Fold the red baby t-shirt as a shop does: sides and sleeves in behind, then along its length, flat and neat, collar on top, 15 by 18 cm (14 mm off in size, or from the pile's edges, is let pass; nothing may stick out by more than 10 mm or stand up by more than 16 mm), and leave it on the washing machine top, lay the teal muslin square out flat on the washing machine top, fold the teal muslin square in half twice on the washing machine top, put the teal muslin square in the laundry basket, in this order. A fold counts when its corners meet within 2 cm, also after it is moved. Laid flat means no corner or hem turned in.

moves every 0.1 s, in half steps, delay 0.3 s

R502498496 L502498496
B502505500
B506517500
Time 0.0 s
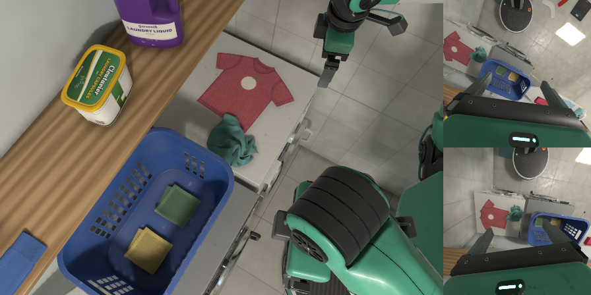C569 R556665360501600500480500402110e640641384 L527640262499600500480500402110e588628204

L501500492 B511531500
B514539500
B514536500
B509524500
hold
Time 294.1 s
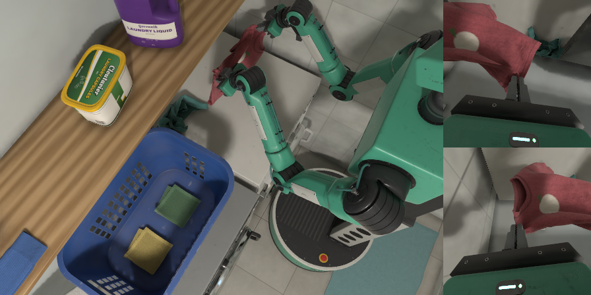C569 R531775478443575534460511409002e617803430 L495777421452574547442513420003e556797333

hold
hold
hold
hold
hold
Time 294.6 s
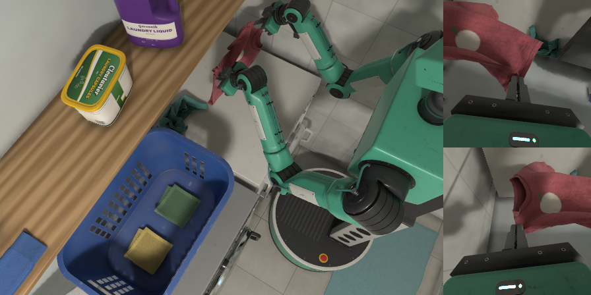C569 R529774479442574534460511409002e616802430 L496775420451573548444516419003e555797333

hold
hold
hold
hold
hold
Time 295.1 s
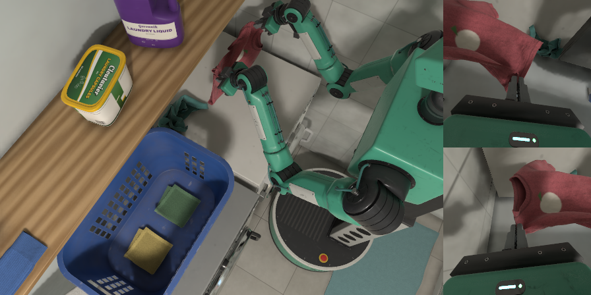C569 R529774479442574534460511409002e616802430 L495775421451573548444516419003e555797333

hold
hold
hold
L499498494
L497496492
L497498490
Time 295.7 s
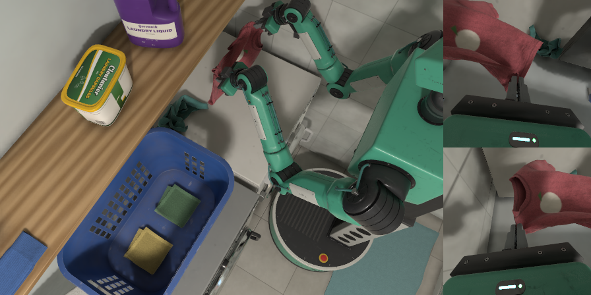C569 R529774479442574534460511409002e616802430 L495775421451573548444516419003e555797333

L497498490
L497498490
L497498490
L497498490
L497498492
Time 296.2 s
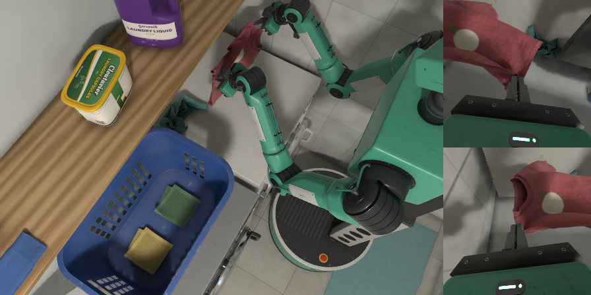C569 R529774479442574534460511409002e616802430 L494775419451573548444516419003e554798332

L499498494
hold
hold
hold
hold
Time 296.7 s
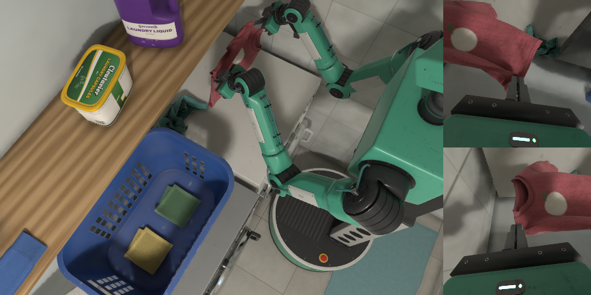C569 R529774478442574534460511409002e616802430 L494775418451573548444516419003e554798331

hold
hold
hold
hold
hold
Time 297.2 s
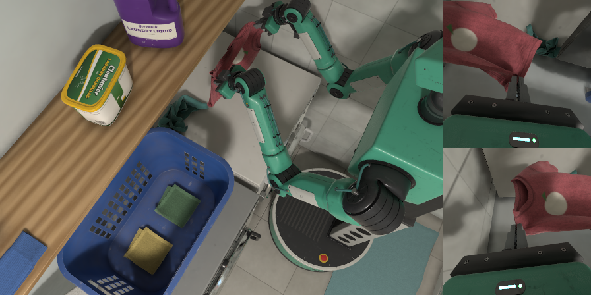C569 R529774479442574534460511409002e616802430 L494775418451573548444516419003e554798331

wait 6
R492500501500498498500 L494500501
R483502507 L485504507500500498500
R479504510500498498500 L481506508
R481506510502498496500 L481506508498500498500
R485508509502498496500 L483508507
R487508507500498496500 L488508505500498498500
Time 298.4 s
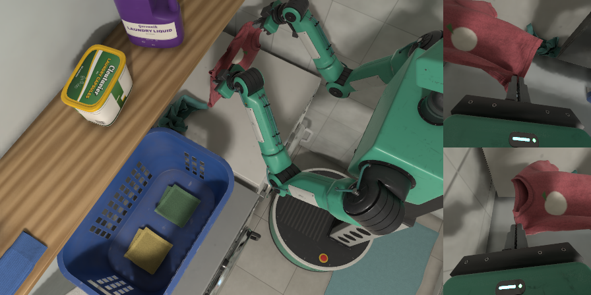C569 R526775480443575534461512408002e614801432 L491776419452574548444516419003e552797332

R492510503500498498500 L492510501500498498500
R496510502500498498500 L496510500500500498500
R502514498500498498500 L502514496500500498500
R508514495500498496500 L507516493500500496500
R515518489 L513518489500502496500
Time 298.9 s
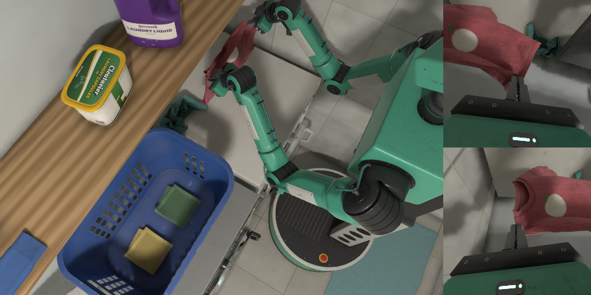C569 R523778482445576533464513408002e613800433 L488779421453575547445516418003e551796333

R519520486498500498500 L519520488500502496500
R521522484498500498500 L521522486500500496500
R521522486498500496500 L523522486500500496500
R521522486 L521522486500502496500
R521520486498500498500e513510483 L521522486500502496500
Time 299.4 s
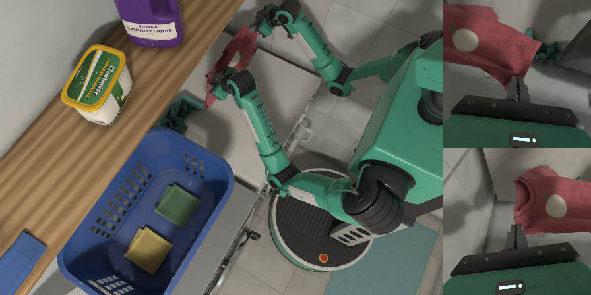C569 R526783480446578532465513407002e618803431 L491784419456576547445518419003e555799330

R521520486498500498500 L521522484500500496500
R523518484498500496500 L523520484500500496500
R523520484 L523520484
R523520484498500496500 L523520484500500496500
R525520484 L523520484498500496500
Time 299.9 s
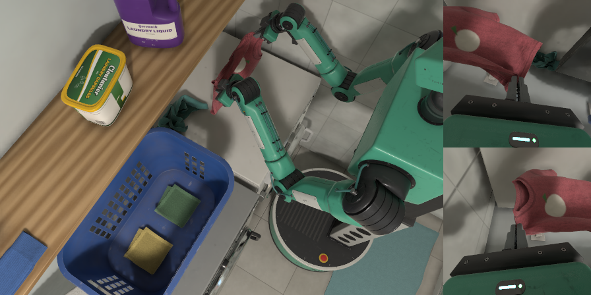C569 R531789477448580531465513407002e623806427 L496790416459578548444520419003e560803326

R526518482498500496500 L526520482498500496500
R526522482 L526522482500502496500
R526520482498500498500 L526522482500502496500
R528522482498500496500 L526522482498500496500
R526522482498500496500 L527522484498500496500
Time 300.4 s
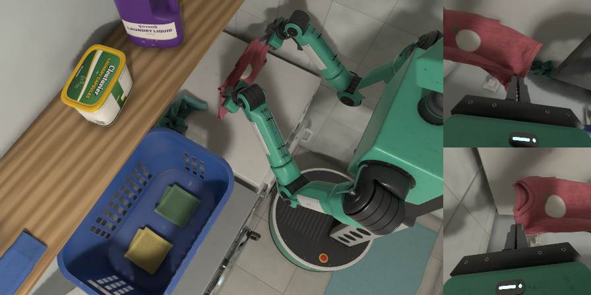C569 R538795473451582529465512407002e629809424 L503796412462579548444522420003e565806322

R525522484498500496500 L527522484500500496500
R525522484498498496500 L525524484500502496500
R525524484498498496500 L526526482499502494500
R525526484498498496500 L526524482
R525524484499498494500 L523524484500500494500
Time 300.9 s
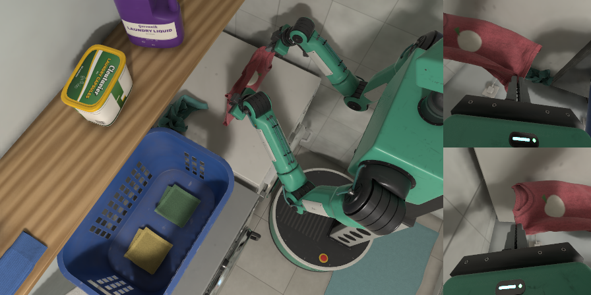C569 R545802469454584528466512407002e636811420 L510803408466581547445523420003e571809317

R526524482499496494500 L523526484499500494500
R525524484499496494500 L523526484499502494500
R525526484499498494500 L525526484499502494500
R523526484499498494500 L525526484
R523526484499498494500 L523526484500500494500
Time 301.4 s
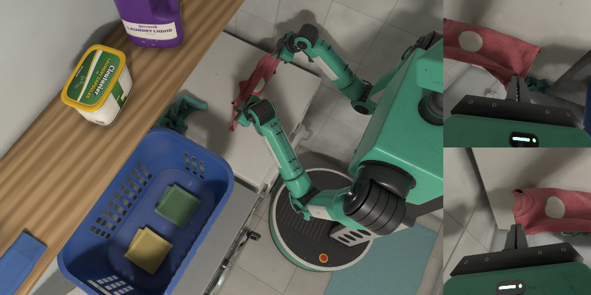C569 R551809466457587525469512406002e644813417 L516810405470583547445525420003e577811312

R525524484498498496500 L523526484499500494500
R525526484498498496500 L523524484499502494500
R525526484499496494500 L525526484499502494500
R523524484499496494500 L523526484500500494500
R523524484499498494500 L523526484500500494500
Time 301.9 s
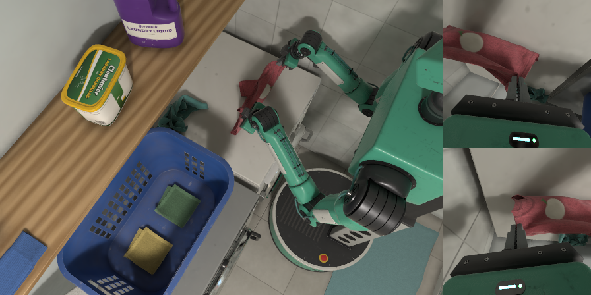C569 R557815462461589523470512405002e651814413 L521817401475585546446527420003e582813307

R525524484499498494500 L523524484499502494500
R523524486499498494500 L523524484499502494500
R523524486497496494500 L523524484499502492500
R523524486497496492500 L523524484499502492500
R523520486497498492500e513500487 L523522486497502492500
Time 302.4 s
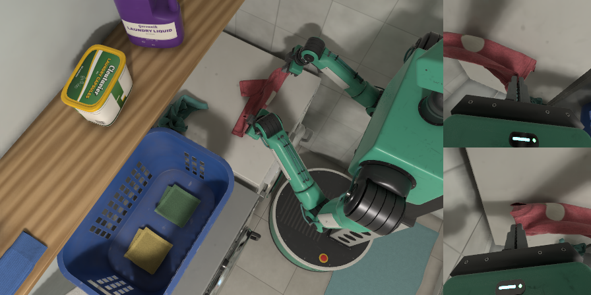C569 R563823459465591521473512404002e658814411 L528824397480587545446529421003e587814302

R523522484497498492500 L521522486497502492500
R523522484497496494500 L521522486499500492500
R523520486499496494500 L521522486499500492500
R523520488499498494500 L523520486499502494500
R521520488499498494500 L521520486499502494500
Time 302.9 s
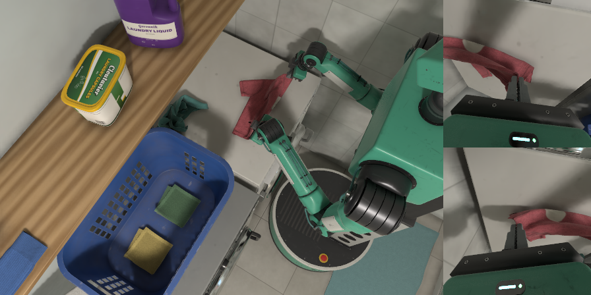C569 R568829455471594517477511403002e662813408 L533830394487589544447531421003e591814299

R519520488497496494500 L519520488499502494500
R519518488497496494500 L517520487499500492500
R519518488497498494500 L517520487499500492500
R517518487499498494500 L519518488499502494500
R517518487499498494500 L519518488499502494500
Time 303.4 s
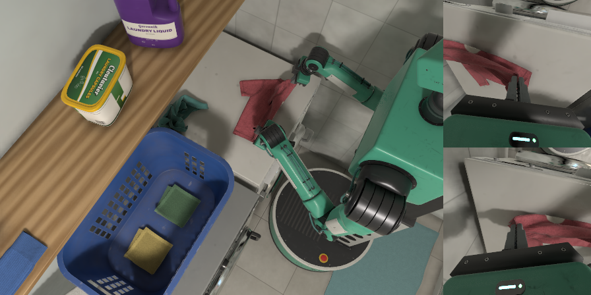C569 R574835453476596514480509402002e667813407 L539836391493590542448533421003e595814296

R517518489497498494500 L517518489499502494500
R517516489497498494500 L515518491499502494500
R515514489497498494500 L513516491500502494500
R513514489499498494500 L513514491500500494500
R513514491498498496500 L513514489499500494500
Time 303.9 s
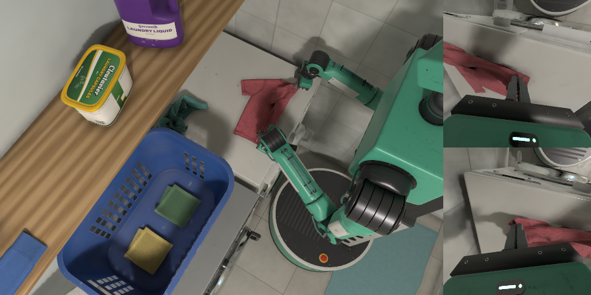C569 R578840450481597511482508402002e670813406 L543841389499591541449535422003e597814293

R513514491498498496500 L513514491499500494500
R513512493496498496500 L511512493500502494500
R511510493498498496500 L511510493500502496500
R506506495 L506506495
hold
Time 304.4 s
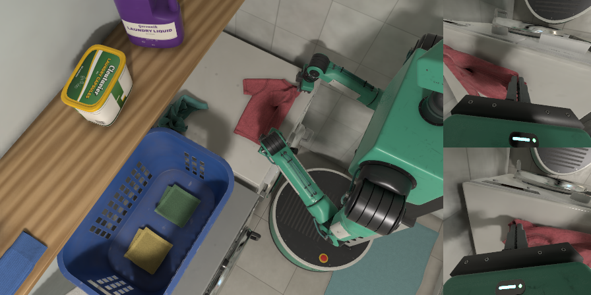C569 R581844448485598509484507402002e672812406 L546845387504591540450537422003e598814292

hold
hold
hold
hold
L500498500
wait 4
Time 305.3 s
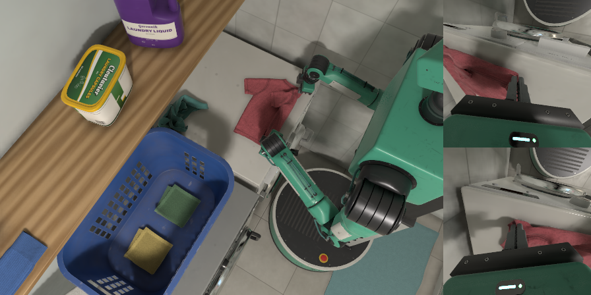C569 R582845447487599509485507401002e672812405 L547847386506591540450537422003e599814291

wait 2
R502500498498500500500 L502500498500500498500
R504502496498500498500 L504502496
R506502495 L506504497498500498500
R507502493498502498500 L506504495498500498500
R509504493 L506504495
R509506493498502498500 L508504495500500498500
R509506493498502498500 L508506495498500496500
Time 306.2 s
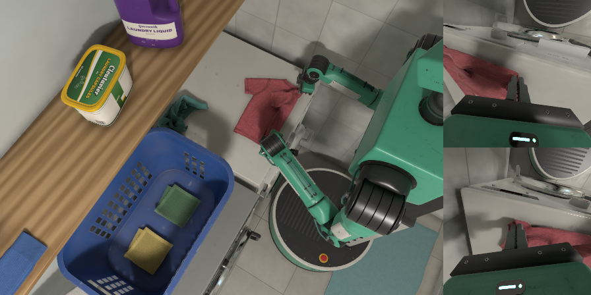C569 R583846447488599508484506401002e673812405 L548847386507592539450537422003e599814291

R509504493498502498500 L508506495
R509504493498502498500 L506504495
R509504493498502498500 L506504495500502498500
R507504493 L506504495498502498500
R506502495498500498500 L504502494498500498500
